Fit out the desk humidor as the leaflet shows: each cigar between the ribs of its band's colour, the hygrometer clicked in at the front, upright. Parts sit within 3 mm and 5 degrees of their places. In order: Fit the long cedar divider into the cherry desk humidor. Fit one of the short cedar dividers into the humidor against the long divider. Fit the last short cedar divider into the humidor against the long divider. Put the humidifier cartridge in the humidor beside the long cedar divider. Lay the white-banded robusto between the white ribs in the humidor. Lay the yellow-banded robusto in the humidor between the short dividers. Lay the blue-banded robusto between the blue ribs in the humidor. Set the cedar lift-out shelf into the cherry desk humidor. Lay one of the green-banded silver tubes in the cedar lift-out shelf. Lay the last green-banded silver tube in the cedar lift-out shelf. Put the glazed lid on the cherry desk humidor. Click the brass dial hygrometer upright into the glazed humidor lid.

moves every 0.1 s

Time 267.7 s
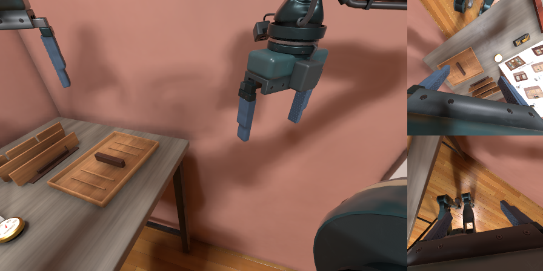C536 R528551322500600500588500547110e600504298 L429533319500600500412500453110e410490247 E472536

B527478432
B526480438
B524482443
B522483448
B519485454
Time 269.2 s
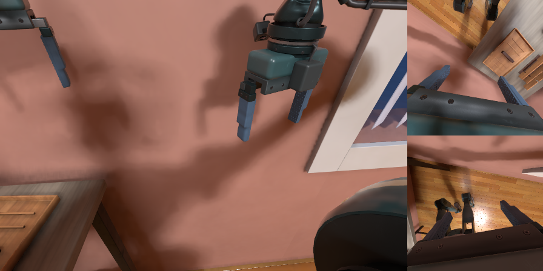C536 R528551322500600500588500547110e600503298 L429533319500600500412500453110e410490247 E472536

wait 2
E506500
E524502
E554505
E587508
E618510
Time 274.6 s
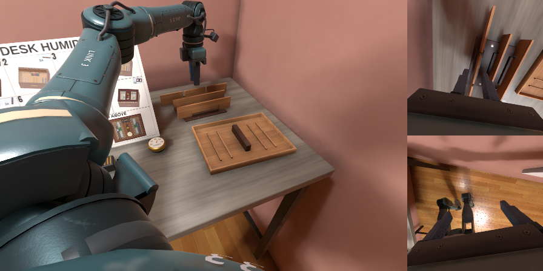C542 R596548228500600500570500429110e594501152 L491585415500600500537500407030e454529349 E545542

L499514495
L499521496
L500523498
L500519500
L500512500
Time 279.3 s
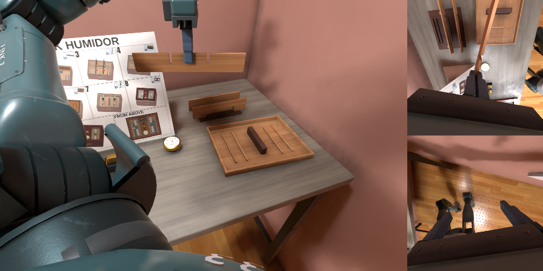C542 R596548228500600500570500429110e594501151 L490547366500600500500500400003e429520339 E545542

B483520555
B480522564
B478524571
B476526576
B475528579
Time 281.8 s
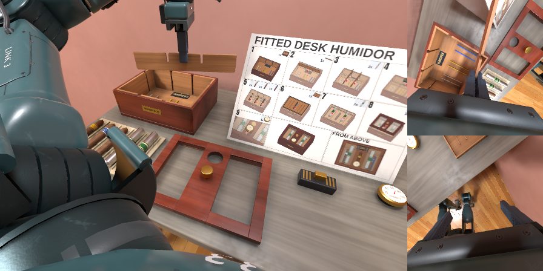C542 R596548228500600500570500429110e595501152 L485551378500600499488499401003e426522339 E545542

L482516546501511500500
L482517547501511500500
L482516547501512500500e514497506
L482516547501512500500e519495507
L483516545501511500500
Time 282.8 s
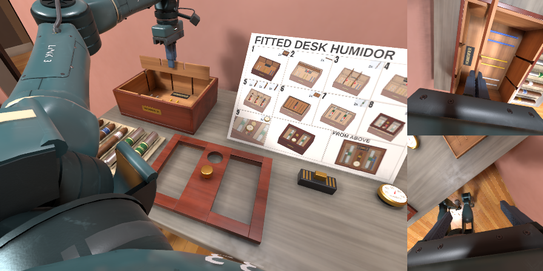C542 R596548228500600500570500429110e594501152 L472569412500600500461500408003e439524345 E545542

L500502499
hold
L500500500
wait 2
L502503501
L504507502500501501500
L504509502
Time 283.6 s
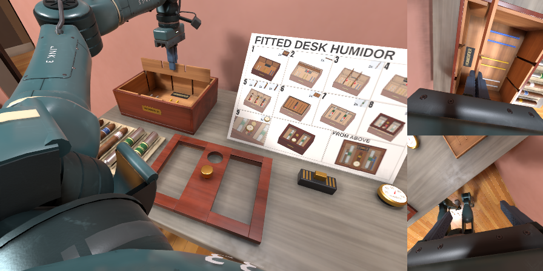C542 R596548228500600500570500429110e594501152 L473571412499600500460500408003e440525345 E545542

L502511501
L500517500
L499524500
L500530500
L500534500
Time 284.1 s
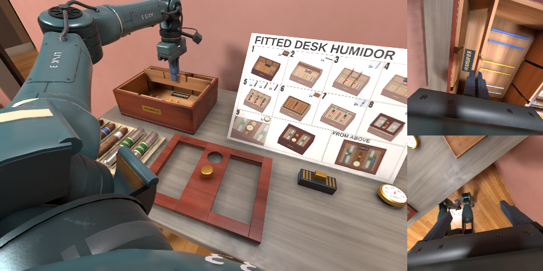C542 R596548228500600500570500429110e594501152 L474583412499600500460500408003e438528346 E545542

L500532500
L500528500
L500519500
L500512500
L500505500
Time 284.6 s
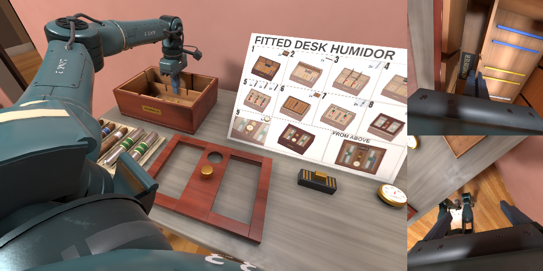C542 R596548228500600500570500429110e595501152 L474594412500600500460500408003e438533347 E545542

hold
hold
L499501500500500500527
hold
hold
hold
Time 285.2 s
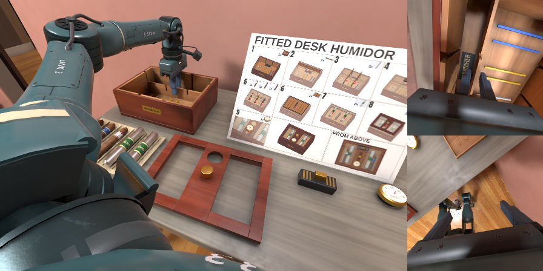C542 R596548228500600500570500429110e595501152 L473594412500600500461500408025e437533346 E545542

hold
hold
L501495500
L501487500
L501476500
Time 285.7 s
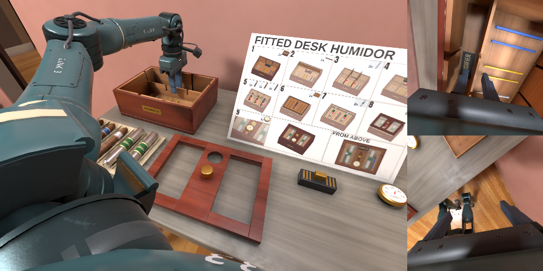C542 R596548228500600500570500429110e594501152 L474590412500600500461500408030e438532346 E545542

L500464500e503485499
L501456498500499500500
L502451495500497500500
L504459484500491500500
L508474468499481500500
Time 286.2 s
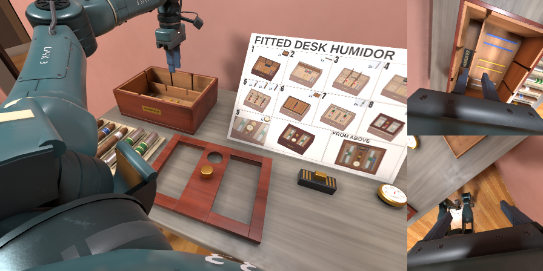C542 R596548228500600500570500429110e594501152 L475569408500600500469500405030e437525345 E545542

L510488455499474500500
L512495450500471500500
L512498449500471500500
L512499448499471500500
L512499450499471500500
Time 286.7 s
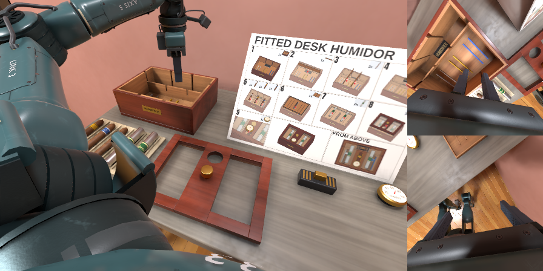C542 R596548228500600500570500429110e595501152 L481566382500600501520501402030e423529339 E545542

L512498453499473500500
L510499460499477500500e492501495
L507500470499483500500
L504500481499489499500
hold
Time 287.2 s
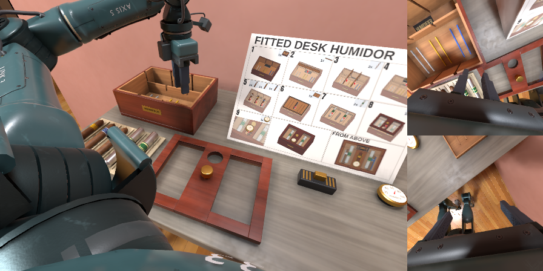C542 R596548228500600500570500429110e595501152 L484566366500600500550500413030e418531337 E545542

L501500498
hold
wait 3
L501500500
hold
hold
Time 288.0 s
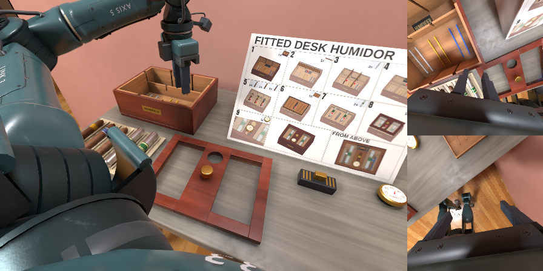C542 R596548228500600500570500429110e595501152 L485566366500600500550500413030e418531337 E545542

hold
B500499497
B501496491
B502492481
B504488470
B505484459
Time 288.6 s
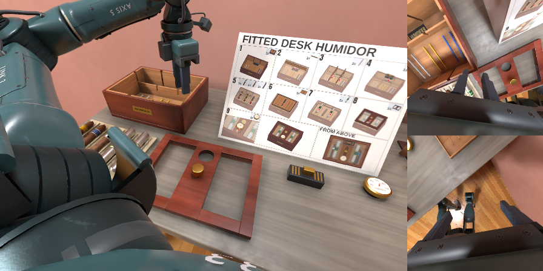C542 R596548228500600500570500429110e595501152 L485566366500600500550500413030e419531337 E545542

B505480449
B505477441
B506474435
L500500500 B507472429
B507469423
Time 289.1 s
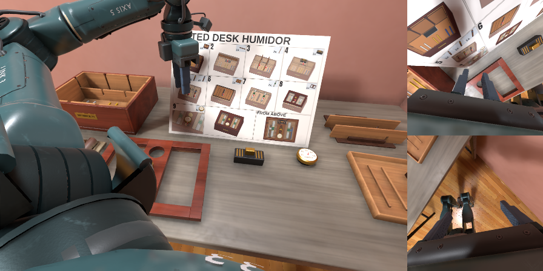C542 R596548228500600500570500429110e595501152 L485566366500600500550500413030e418531336 E545542

B507468420
B507467418
B507467417
B507468417
B507469420
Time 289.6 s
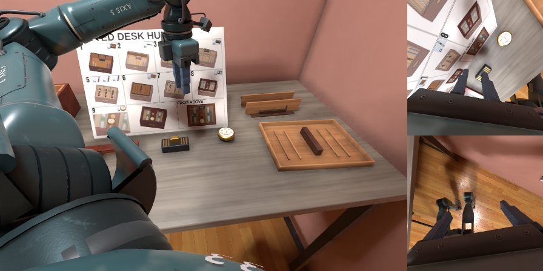C542 R596548228500600500570500429110e594501152 L485566366500600500550500413030e418531337 E545542

L500500500500500500500 B507470424
B506471429
B506474435
B505477442
B505481450
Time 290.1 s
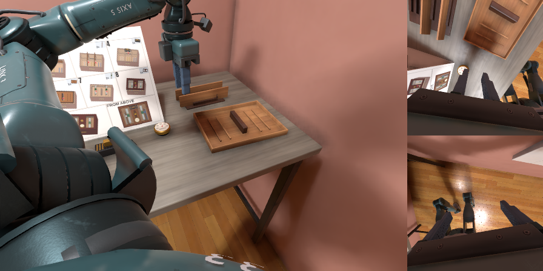C542 R596548228500600500570500429110e594501152 L485566366500600500550500413030e418531337 E545542

B504484459
B503488470
B502492480
B501497491
hold
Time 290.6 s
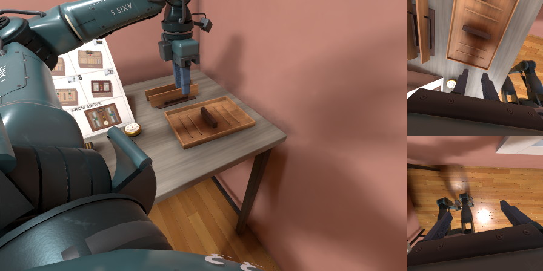C542 R596548228500600500570500429110e594501152 L485566366500600500550500413030e418531337 E545542

hold
hold
hold
L498502507
L495505516
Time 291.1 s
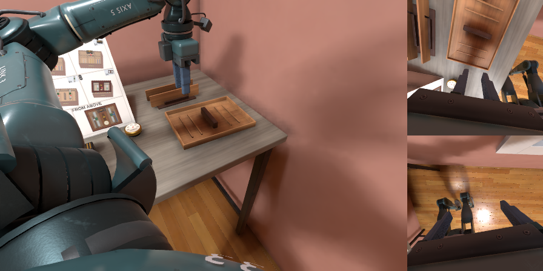C542 R596548228500600500570500429110e595501152 L485566367500600500550500413030e419531337 E545542

L492508528
L490510537
L489511543
L488512546
L487513548
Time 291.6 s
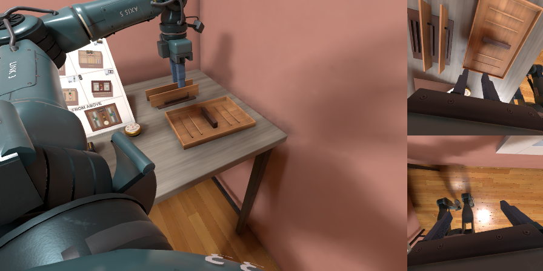C542 R596548228500600500570500429110e595501152 L480571386500600499550499413030e423530339 E545542

L487513549
L487513548e525491511
L488513546e529494512
L490516537e525503511
L493520525
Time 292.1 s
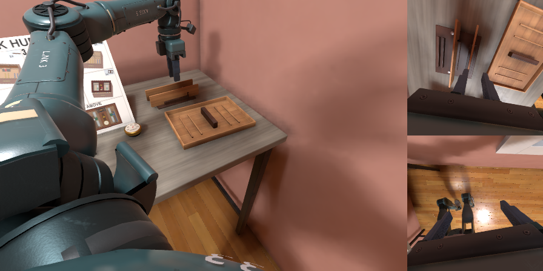C542 R596548228500600500570500429110e594501152 L473579409500600499550499413030e435528345 E545542

L497519512
L499513504
L500506501
L500502500
hold
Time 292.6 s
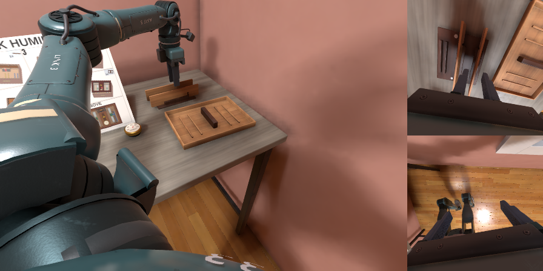C542 R596548228500600500570500429110e595501152 L472585412500600500550500413030e438530346 E545542

hold
L500500500
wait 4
L499500500
hold
hold
hold
L500508498
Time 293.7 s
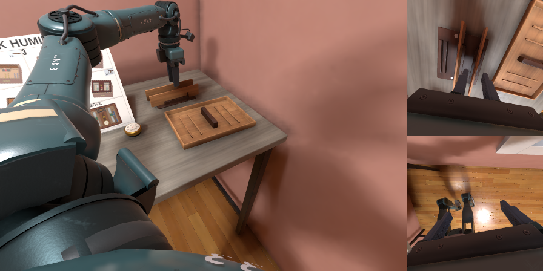C542 R596548228500600500570500429110e595501152 L472585412500600500550500413030e437530346 E545542

L499516497501501501500
L499523498
L499524499500500500500
L500519500
L500512500
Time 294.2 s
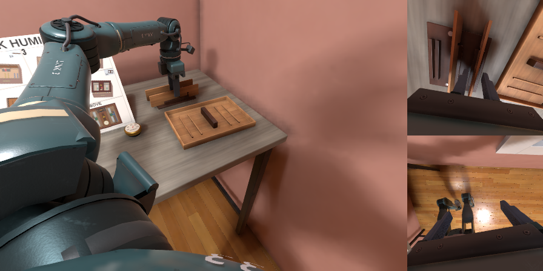C542 R596548228500600500570500429110e595501152 L472595412499600500549500413030e436533346 E545542

L500505500
hold
L500500500
hold
L500500500500500500470
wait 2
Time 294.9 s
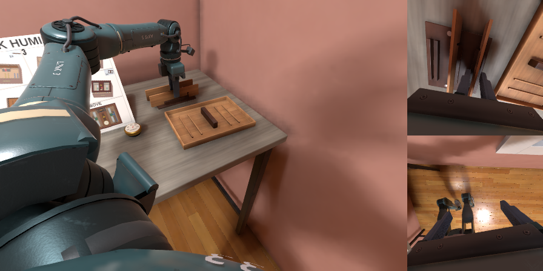C542 R596548228500600500570500429110e595501152 L472596412499600500549500413017e436534346 E545542

hold
hold
hold
L500499500
L500493500
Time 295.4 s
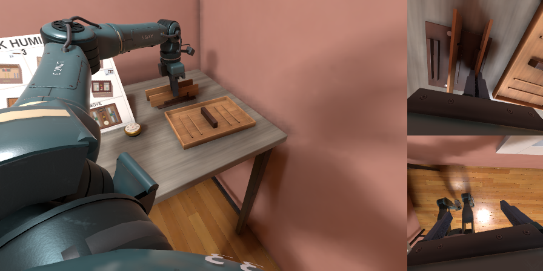C542 R596548228500600500570500429110e595501152 L472596412499600500549500413003e436534346 E545542

L500484499
L501472497
L502463493500499500500
L505460482500498500500
L507462470500497500500
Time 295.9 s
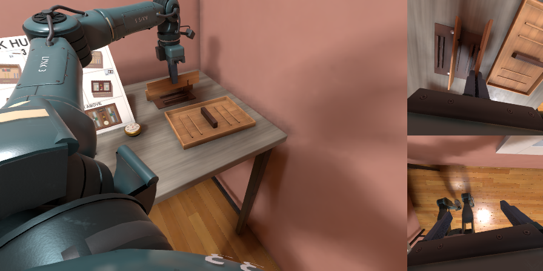C542 R596548228500600500570500429110e594501152 L473579406500600501551501414003e433530344 E545542

L509465462500496500500
L510468459499496500500
L510469457499496500500e484497491
L510469457499496500500e487497492
L510468457499496500500e491497494
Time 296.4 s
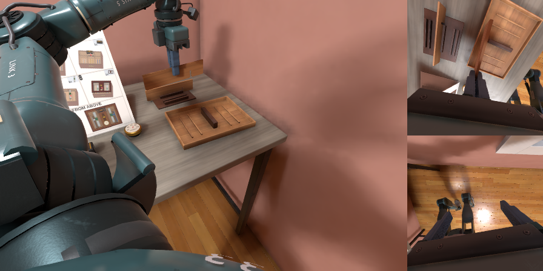C542 R596548228500600500570500429110e595501152 L478562385500600501557501418003e423529339 E545542

L510469458499496500500e494495495
L510470460499496500500
L509473463499496500500
L507479471499497500500
L505485480499498500500
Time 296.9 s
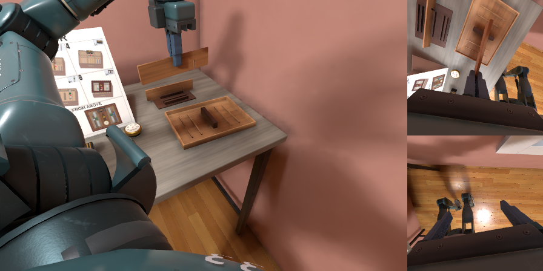C542 R596548228500600500570500429110e595501152 L482549367500600501562501422003e421527337 E545542

L503493489
hold
hold
hold
B499501503
B498504509
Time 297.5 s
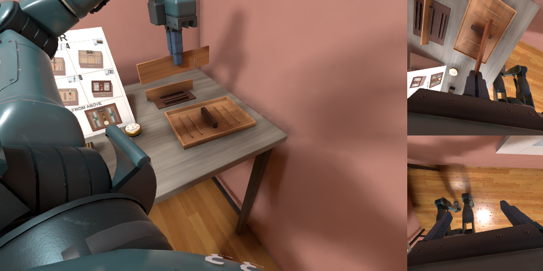C542 R596548228500600500570500429110e594501152 L483548365500600500563501422003e421526337 E545542

B496507519
B494511530
B491515541
B489518550
B487521559
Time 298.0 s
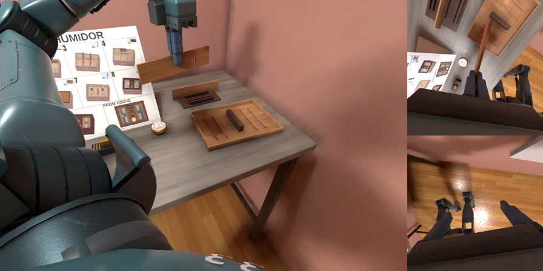C542 R596548228500600500570500429110e594501152 L483548365500600500563501422003e421526337 E545542

L500499500 B486524566
B484526572
B483527576
B482528580
B482529582
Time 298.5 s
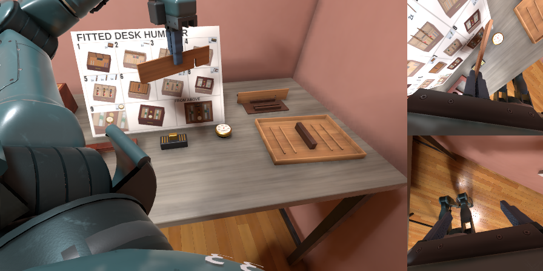C542 R596548228500600500570500429110e594501152 L483547365500600500563500422003e421526337 E545542

B481529583
B481529582
B482528580
B483527576
B484525571
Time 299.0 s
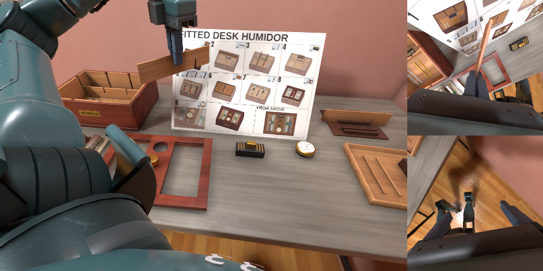C542 R596548228500600500570500429110e595501152 L483548365500600500563500422003e421526337 E545542

B485524566
B487521558
B490518550
B492514540
B494511530
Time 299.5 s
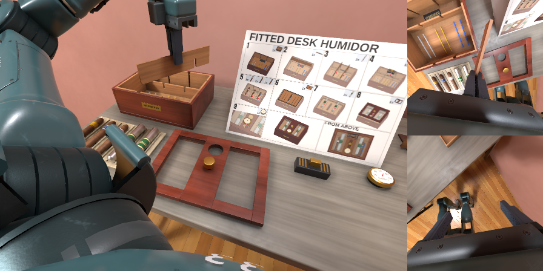C542 R596548228500600500570500429110e595501152 L483548365500600500563500422003e421526337 E545542

B496507520
B498503510
hold
hold
hold
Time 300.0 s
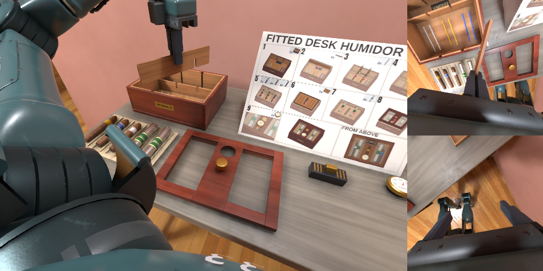C542 R596548228500600500570500429110e594501152 L483547365500600500563501422003e421526337 E545542

hold
hold
L497502507500498500500
L494505516500495500500
L490510527500491500500
L487513535500489500500
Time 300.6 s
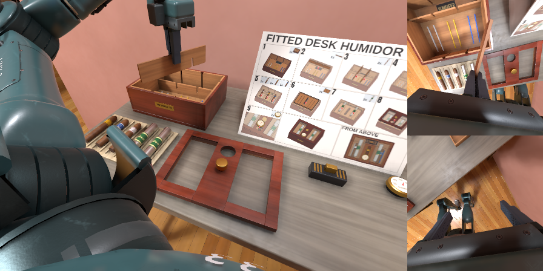C542 R596548228500600500570500429110e595501152 L481549371500600500568500427003e421527338 E545542

L485515542500487500500
L484516545501486500500
L483516546501486500500
L482516546501486500500
L483516547501485500500e517492507
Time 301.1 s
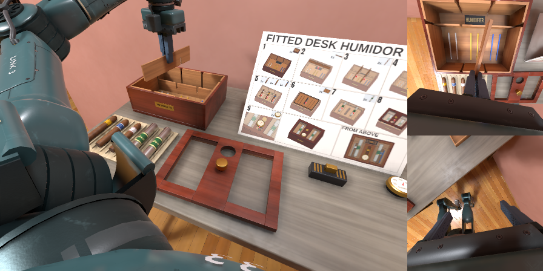C542 R596548228500600500570500429110e595501152 L472558394500600500584500445003e426527340 E545542

L484516545501486501500
L487518536501489501500
L491522524501493500500
L496519512501496500500
L499513504
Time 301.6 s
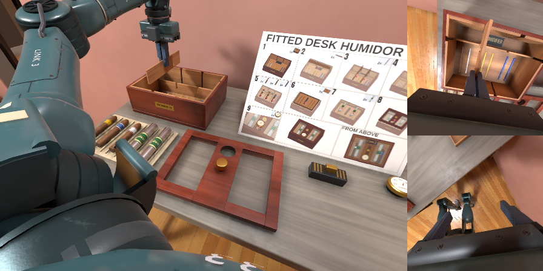C542 R596548228500600500570500429110e595501152 L466568410499600500592501461003e433526343 E545542

L501506500
L500503500
hold
hold
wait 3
L501499500
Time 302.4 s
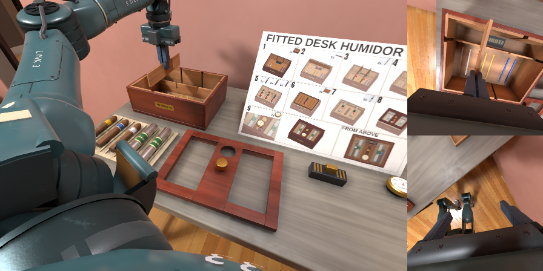C542 R596548228500600500570500429110e595501152 L466569410499600500592501461003e433527344 E545542

hold
hold
hold
L502504499500500499500
L504507499499500499500
L503510500
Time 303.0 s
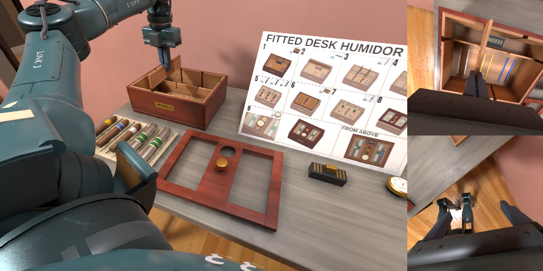C542 R596548228500600500570500429110e595501152 L467571410500600499592500461003e433527344 E545542

L502511500
L500517500
L500524500
L501531500
L500534500
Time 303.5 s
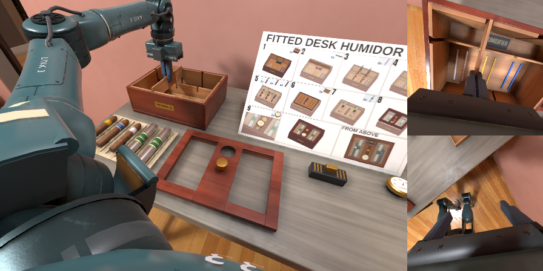C542 R596548228500600500570500429110e595501152 L468581410500600499592500461003e432530344 E545542

L500533500
L500528500
L500520500
L500512499
L500505500
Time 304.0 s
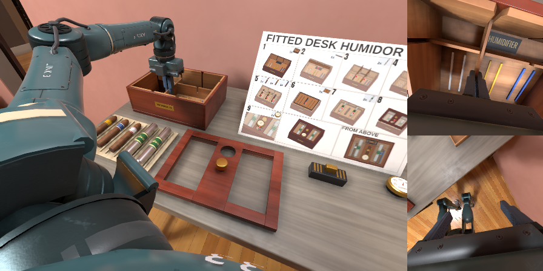C542 R596548228500600500570500429110e595501152 L468594410500600500592500461003e431534344 E545542

hold
L500501500
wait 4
L500501500500500500527
hold
hold
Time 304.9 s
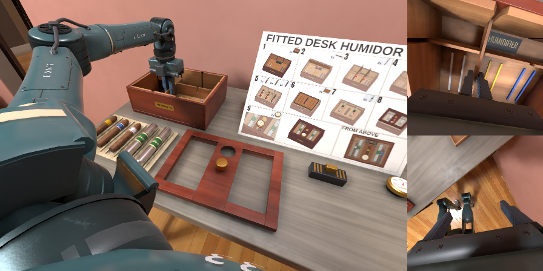C542 R596548228500600500570500429110e595501152 L468594410500600500592500461016e431535344 E545542

hold
hold
hold
L500498500
L500491500
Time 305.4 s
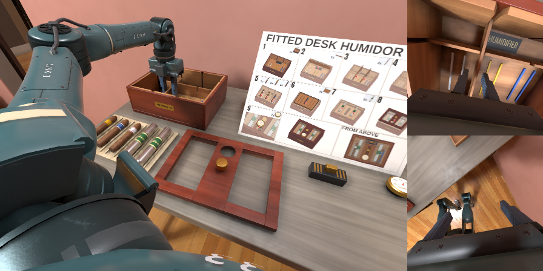C542 R596548228500600500570500429110e595501152 L468594410500600500592500461030e431534344 E545542

L501481500
L501466500e502488499
L500454499e503484499
L500448496e502483498
L499448491
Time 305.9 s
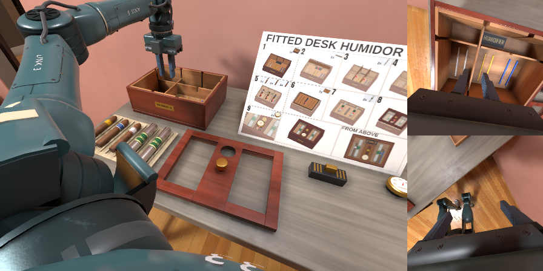C542 R596548228500600500570500429110e595501152 L468573409500600500592500461030e432529343 E545542

L499452480
L499457468
L498460461
L498463460
L499469464e485498490
